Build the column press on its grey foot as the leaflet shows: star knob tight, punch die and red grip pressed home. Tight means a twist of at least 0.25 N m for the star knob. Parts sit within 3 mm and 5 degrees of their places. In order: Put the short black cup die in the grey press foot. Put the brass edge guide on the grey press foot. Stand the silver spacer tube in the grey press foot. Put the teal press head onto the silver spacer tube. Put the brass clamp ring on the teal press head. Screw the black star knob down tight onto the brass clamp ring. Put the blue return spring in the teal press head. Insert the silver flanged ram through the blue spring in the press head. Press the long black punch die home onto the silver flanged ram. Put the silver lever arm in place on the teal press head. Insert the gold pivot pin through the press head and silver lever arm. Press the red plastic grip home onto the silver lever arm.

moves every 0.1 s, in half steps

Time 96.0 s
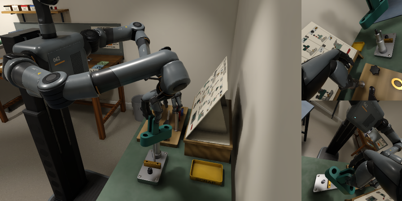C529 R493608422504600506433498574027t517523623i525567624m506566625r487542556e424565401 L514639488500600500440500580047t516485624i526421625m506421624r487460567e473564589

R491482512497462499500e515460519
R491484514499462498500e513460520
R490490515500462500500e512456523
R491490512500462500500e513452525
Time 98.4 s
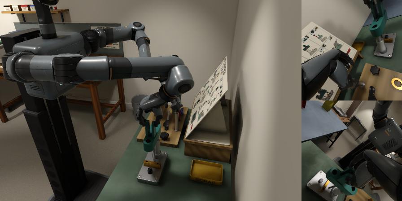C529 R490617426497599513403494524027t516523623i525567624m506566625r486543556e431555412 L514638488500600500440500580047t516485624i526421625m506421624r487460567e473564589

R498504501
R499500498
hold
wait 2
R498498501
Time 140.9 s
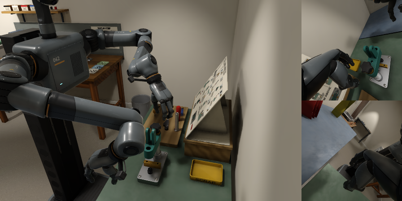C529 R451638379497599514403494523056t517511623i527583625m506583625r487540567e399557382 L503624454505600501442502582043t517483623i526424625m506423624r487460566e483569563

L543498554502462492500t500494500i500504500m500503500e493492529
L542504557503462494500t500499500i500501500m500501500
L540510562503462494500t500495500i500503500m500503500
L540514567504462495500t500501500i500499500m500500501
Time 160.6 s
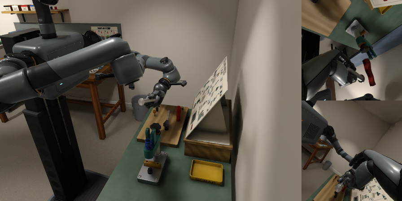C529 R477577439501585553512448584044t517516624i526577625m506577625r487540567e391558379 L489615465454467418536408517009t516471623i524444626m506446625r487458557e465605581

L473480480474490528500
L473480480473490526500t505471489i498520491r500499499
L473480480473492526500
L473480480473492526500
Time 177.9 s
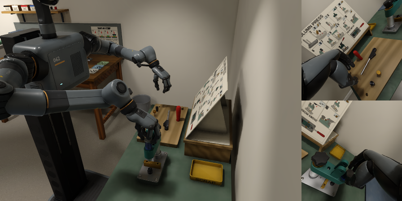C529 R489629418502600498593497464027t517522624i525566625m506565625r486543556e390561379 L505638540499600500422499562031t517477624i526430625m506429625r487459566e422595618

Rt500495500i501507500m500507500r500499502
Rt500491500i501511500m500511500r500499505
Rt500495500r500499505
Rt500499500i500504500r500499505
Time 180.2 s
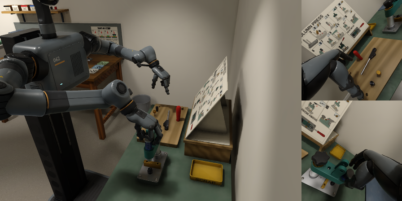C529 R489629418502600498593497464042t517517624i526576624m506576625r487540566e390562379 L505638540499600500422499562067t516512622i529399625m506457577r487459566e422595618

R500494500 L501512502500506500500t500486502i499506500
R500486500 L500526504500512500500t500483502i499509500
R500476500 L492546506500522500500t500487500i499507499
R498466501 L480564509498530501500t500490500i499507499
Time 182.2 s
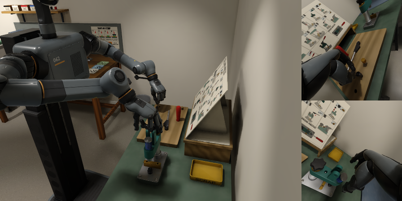C529 R488618418502600498593497464058t517498624i528596626m506547595r487540566e388556379 L499660542501600499441501581000t518459619i524447620m506456569r487460562e418597618

Ri501509498m500498483 Lm500500497r500500497
Rm500499492 Lm500500497
Lm500500497r500499497
Lm500500497
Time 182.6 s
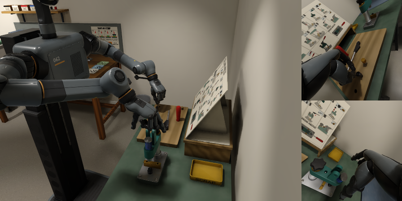C529 R488618418502600498593497464071t517487622i529606624m506544576r487540566e388556379 L499660542501600499441501581000t518459619i524447620m506456565r487459558e418597618

Rm500500499 Lt499516504i501486504m500500509r500500508
Lt499519504i502483504r500501509
hold
L500504500
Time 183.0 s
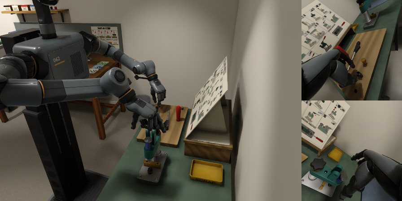C529 R488618418502600498593497464071t517487622i529606624m506544575r487540566e388556379 L499660542501600499441501581011t517473623i525434624m506456573r487460565e418597618

L500508500i500498501m500500501r500500501
L500514500
L500522500
L498526501501500502500
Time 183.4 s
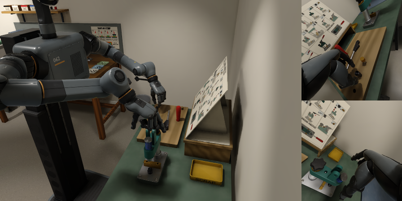C529 R488618418502600498593497464071t517487622i529606624m506544575r487540566e388556379 L499663542501600499442501581018t517478623i526430625m506456575r487460567e418598617

L498526501t500498500i500502500
L500520500t500495500i500506500
L500514500
L500508500t500496500i500506500
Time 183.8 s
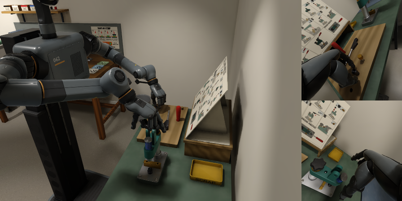C529 R488618418502600498593497464071t517487622i529606624m506544575r487540566e388556379 L499668542500600500441500581012t517474623i525434625m506456575r487460567e418600616

Lt500497500i500506500
Lt500497500i500506500
Lt500497500i500506499
Lt500496500i500506499
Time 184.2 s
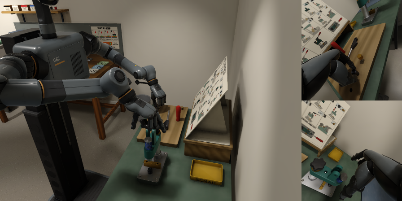C529 R488618418502600498593497464071t517487622i529606624m506544575r487540566e388556379 L499668542500600500441500581007t517471624i525440625m506456575r487460567e418600616

Lt500495499i499507498r500500499
Lt501486496i499514495m500500497r500500497
Lt502478492i498521490
Lt503479493m500500497r500500497
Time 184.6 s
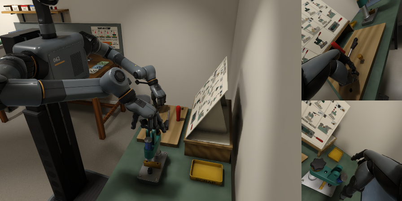C529 R488618418502600498593497464071t517487622i529606624m506544575r487540566e388556379 L499668542500600500441500581003t515469623i524442625m506456572r487460564e418600616

R501498502497500499500t500512502i500495502 Lt504479493i498523490m500500497r500500497
R502496504496496500500t500517502i499490501 Li498522490m500500497r500500497
R502492508493492499500t500517501i499489501 Lt506479493m500500497r500500497
R504486512489486497500t500512500i499489500 Lm500500497r500500497
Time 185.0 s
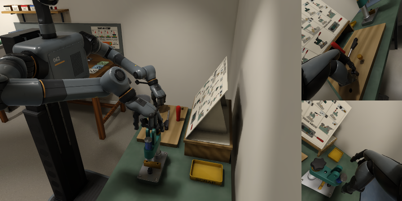C529 R489617419503600495594496467050t517502624i528595625m506544575r487540566e389555379 L499668542500600500441500581003t514469623i524443625m506456569r487460561e418600616

R507480512485480497500t500512500i499489500
R508476514480474497500t500514500i499489500 Lm500500497r500499498
R509474516478472496500t500514500i499489500
R510472515477470494500i499489500
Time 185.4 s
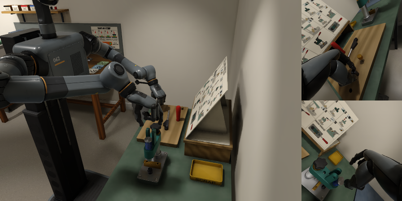C529 R491612421507598482598490485028t517518624i527582625m506544575r487540566e390554380 L499668542500600500441500581003t515469623i524442625m506456566r487459558e418600616

R509474513476470493500t499500500i499488500 Lm500499498r500499499
R506476511474472494500t499499500i499495500
R505478509474474494500t500501500i500495500 L500496500
R506482508471474493500t500503500 L500490500
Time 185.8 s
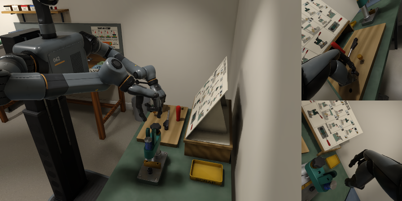C529 R492607423516593467599485506022t517520624i526573625m506544575r487540566e391552380 L499668542500600500441500581003t515469623i524443625m506455564r487458557e418600616

R504488507471476493500t500505499i499492498m500500499 L501476497
R501492506470478491500t500501500i500499500m500500499e500494500 L504456491500502504500
R498494505469478489500m500501500 L513438477503504510500t507478493r500499499
R497498506468480490500m500500501 L524426455505506518500
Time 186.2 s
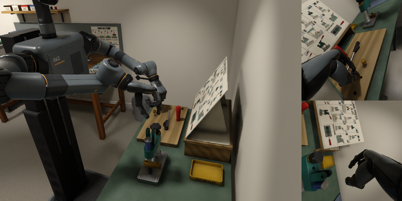C529 R494604424530581450594483529017t517523623i526569625m506544574r487540566e391552380 L500660540497600501443498582004t515469623i524443625m506455564r486458557e422596617

R497502506468482490500 L531422436506508524500
R496506509468482490500 L535424422505510527500
R491508514468484490500t500501500 L535426413505508527500
R487508518467484490500 L530430409504504525500
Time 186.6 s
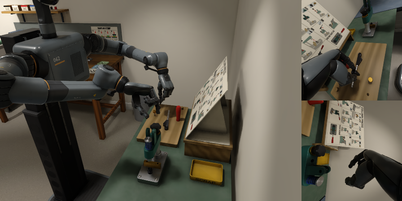C529 R493604426543564436588486545018t517522624i526570625m506544575r487540566e392554380 L507644525478597507449483584004t516469623i524442625m506455564r486457556e445595608

R485508524466484491500 L526436404504502525500
R483510532466484491500 L524442401505498522500
R481510540467484493500e528510510 L522446397504494520500
R480512547465484494500e537510514 L517450396503490519500
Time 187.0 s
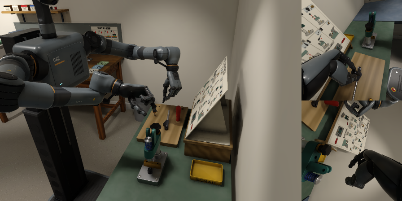C529 R490606432555543428581494558017t517523624i526570625m506544575r487540566e397557381 L512632504461592510451471582004t516469623i524442625m506455564r486457556e465596589

R480512556465484494500e548512522 L514454395503488519500
R479514566465484494500e557514526 L512460396505486518500
R482514573466484496500e565516536 L511464394506486520500
R489518581467484497500e573518547 L512468391507488521500
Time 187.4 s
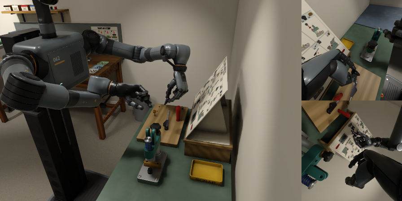C529 R486608446565521427573507568017t517523624i526570625m506544575r487540566e409560388 L514623482447584509448460576004t516469623i524442625m506455564r486457556e477593567

R502522583469482496500e573518556 L508470396508490523500
R518522576471482497500 L499474405511488524500
R527520563474482498500 L484478427512486523500
R533516544479484500500 L463482461513482520500
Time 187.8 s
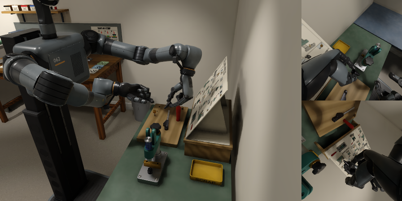C529 R489611461573506432566520573017t517523624i526570625m506544575r487540566e422564399 L515617463433574509450447568004t516469623i524442625m506455564r486457556e481587544

R529510525487488500500 L455488488513482516500
R522506511493494499500 L463492504510486510500t507478492
R514502501496496500500 L476496506506492506500
L488498504
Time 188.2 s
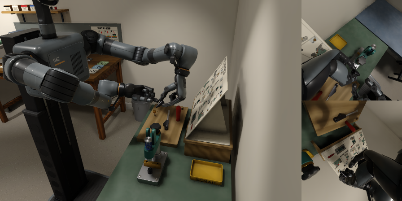C529 R494613466578499437561527575017t517523624i526570625m506544575r487540566e425564402 L506615460425566507449436558004t516469623i524442625m506455564r486457556e481589544

hold
R499502498
hold
hold
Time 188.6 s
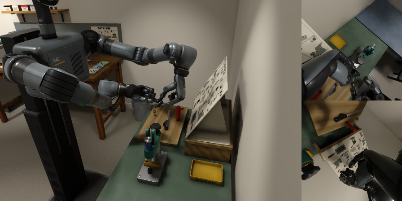C529 R495613466578499438560527575017t517523624i526570625m506544575r487540566e425563402 L505615461425565507449436557004t517469623i524442625m506455564r486457556e481589545

hold
R503500496
R507500492
R513500486497498499500e496488497
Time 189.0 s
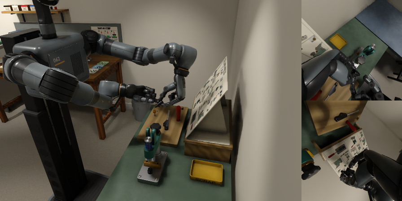C529 R496613465578499438560528575017t517523624i526570625m506544575r487540566e424563401 L505615461425565507449436557004t517469623i524442625m506455564r486457556e481589545

R518500483
R522498481497498499500
R523498483t500503500i500496500
R516500487t500505500i499494500
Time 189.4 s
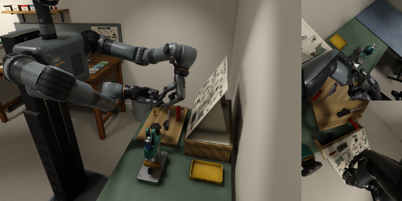C529 R501613461579498439559529575015t517525624i525568625m506544575r487540566e423561400 L505615461425565507449436557004t517469623i524442625m506455564r486457556e481589545

R510500493t500505500i499494500
R504498495t500505500i499494500
Rt500504500i499494500
Rt500504500i499493500
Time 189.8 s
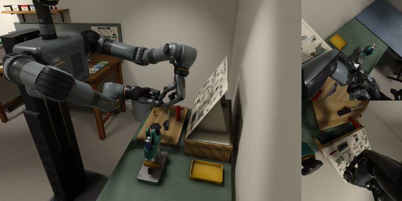C529 R502613460579498439559529575006t517530624i525562626m506544575r487540566e423561400 L505615461425565507449436557004t517469623i524442625m506455564r486457556e481589545

Rt500505500i500499499
Rt500501500i500496499
Rt501510497i499487495m500500498r500500499
Rt502519493i498477491m500499497r500500497
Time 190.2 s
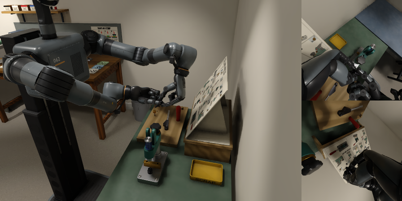C529 R502613460579498439559529575003t517532624i525560625m506544574r487540566e423561400 L505614461425565507449436557004t517469623i524442625m506455564r486457556e481589545

Rt503525490i498472487
Rm500500497r500500497 L500500500
Rt504524490i498473487m500500497r500500497
Rm500500497
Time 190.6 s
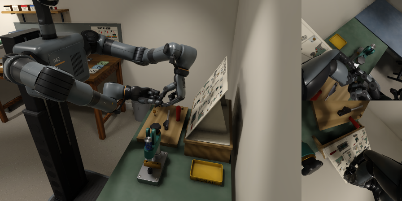C529 R502613460579498439559529576001t515533623i525559625m506543571r487540562e423561400 L505614461425565507449436557004t517469623i524442625m506455564r486457556e481589545

Rm500500497r500500497
hold
Rt505524491m500500497r500501497
Rt504518494i498479491
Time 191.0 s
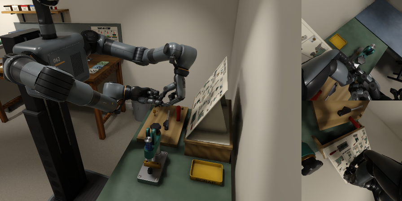C529 R502613460579498439559529576001t515533623i525559625m506543567r487541558e423561400 L505614461425565507449436557004t517469623i524442625m506455564r486457556e481589545

Rt501506499i499493498m500500501r500500501
Rt500499500i500501500
Ri500501500
Rt500499499i500501499
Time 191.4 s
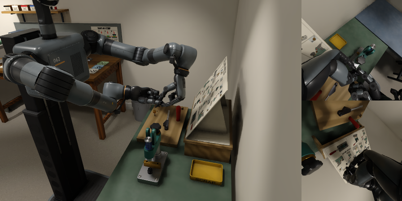C529 R502613460579498439559529576005t515531623i525562626m506543569r487541560e423561400 L505615461425565507449436557004t517469623i524442625m506455564r486457556e481589544

Rt500498499i500501499
Rt500494500i501506500m500500501r500500501
Rt501493501i501508500m500500503r500500504
Rt501496501i501506500m500500504r500500505
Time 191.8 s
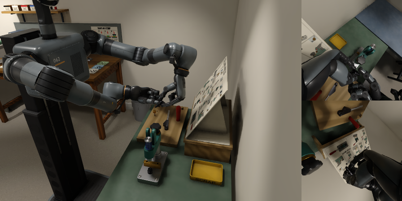C529 R501613460579498439559529576013t516525623i525568625m506543571r487540562e423561400 L505615461425565507449436557004t517469623i524442625m506455564r486457556e481589544

Ri500501500m500500504r500500505
Ri500499500m500500503
hold
R498500501r500500501
R499500503
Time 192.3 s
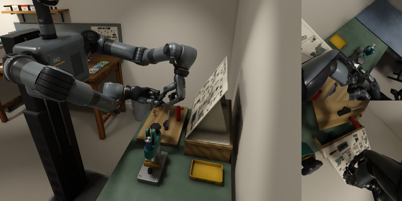C529 R501613460579498439559529575014t516525624i525568625m506543574r487540566e423561400 L505615460425565507449436557004t517469623i524442625m506455564r486457556e481589544

R499498503t501503500i500496500m500501501
R499498503t501505500i500494500 Lt504478492
Ri499494500
Rt500504500i499494500
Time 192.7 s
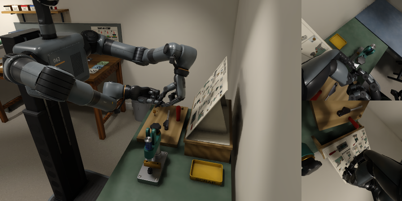C529 R501613461579498439559529576008t517529624i525563625m506544575r487540567e423561400 L505615461425565507449436557004t517469623i524442625m506455564r486457556e481589544

Rt500504500i500494500
Rt500504500i500499500
Rt500504499i499493498m500500499
Rt502514495i499484493m500500497r500500498
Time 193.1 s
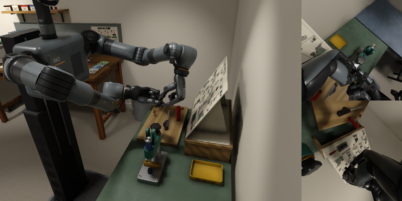C529 R501613461579498439559529576005t517531624i525561626m506544575r487540567e423561400 L505615460425565507449436557004t516469623i524442625m506455564r486457556e481589544

Rt503522491i498475488r500500497
Rt503524490i498474487m500500497
R498498501t504525490i498475488m500500497r500500497
Rt505524491m500500497r500500497
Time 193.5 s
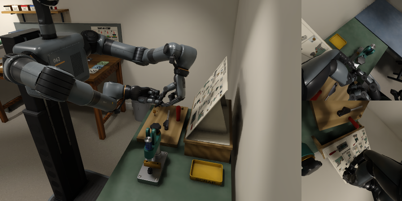C529 R501613460579498439559529575002t515533623i525559625m506544571r487540563e423561400 L505614460425565507449436557004t516469623i524442625m506455564r486457556e481589544

Rm500500497
Rm500500497r500500497
hold
Rm500500497r500501497
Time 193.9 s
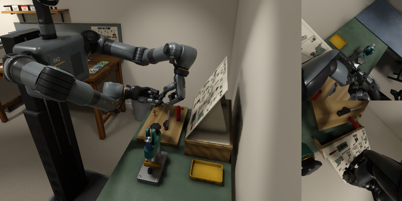C529 R501613461579498439559529576002t515533623i525559625m506544567r487540560e423561400 L505614461425565507449436557004t516469623i524442625m506455564r486457556e481589544

hold
Rm500500497r500501498 Lt504483495i498517493
Lt501494499i499506498
Lt500501500i500499500
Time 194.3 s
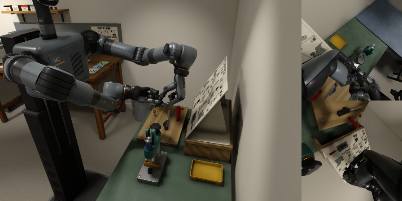C529 R501613461579498439559529576002t516533623i525559625m506544565r487542558e423561400 L505614461425565507449436557004t516469623i524442625m506455564r486457556e481589544

Rm500501499r500501499 Lt500501500i500499500
Lt500501500i500498500
Lt500501500i500498500
Lt501504500i501493500m500500502r500501502
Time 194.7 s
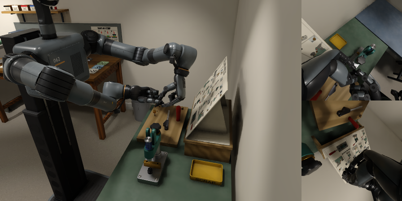C529 R501613461579498439559529576003t515533623i525559625m506545563r486543557e423561400 L506615461425565507449435557008t516472624i525440625m506455564r486457556e481589544

Lt501507500i501491500m500501505r500501505
Lm500500506r500501505
Rt507524491 Lt500502500m500500506r500501505
Lt500498500m500500506r500501505
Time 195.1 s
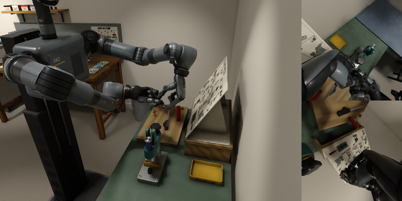C529 R501613461579498439559529575003t515533623i525558625m506545563r486543556e423561400 L505615461425565507449436557019t517479624i525431625m506456570r487458562e481589544

Lr500501504
Lr500501503
Lm500500501
Lm500500501
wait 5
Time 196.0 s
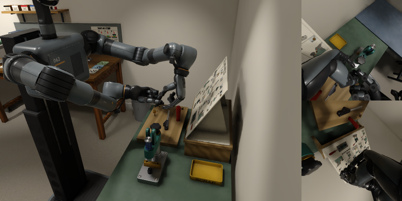C529 R501613461579498439559529575003t515532623i525559625m506545563r486543556e423561400 L505615460425565507449436557016t517476624i526431625m506456575r487460566e481589544

Rt508525491 L506494499
R497500499502500499500 L512486498
R492504498506504499500 L518478491500502496500
R485506492511510499500 L516474480496506488500t500497500i500504500
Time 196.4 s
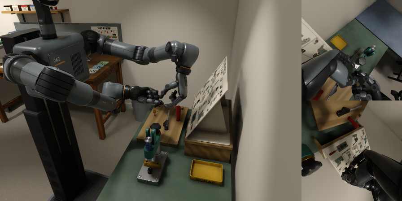C529 R501613460578499438560527575003t517532623i525559625m506545563r486543556e423562400 L508612460425566507449436557016t517476624i526431625m506456575r487460566e482586542

R472510490517516498500 L503478467494512480500t500495500i499506500
R461514487522522495500 L485486456493516474500t500495500
R451514485526526493500e496538497 L466498446491516471500t500495500i499506500
R449514485526528493500e496534497 L453508439489516467500t500495500i499506500
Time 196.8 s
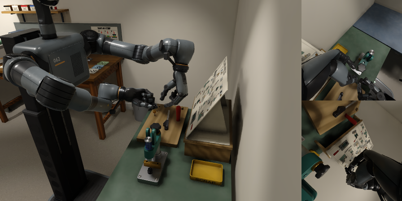C529 R493616457568507427571513569003t517532623i525559625m506545563r486543556e422569399 L506609451439579511445449566008t517471624i525437625m506456575r487460566e482584538

R450516484527528495500 L449512434487518468500t500495500i499506500
R453516480527528495500 L452512435487518468500t500495500i499507500
R456516478527526495500 L456512435487518468500t500495500i499507500
R459516474529524496500 L461510439487518468500t500495500i499507499
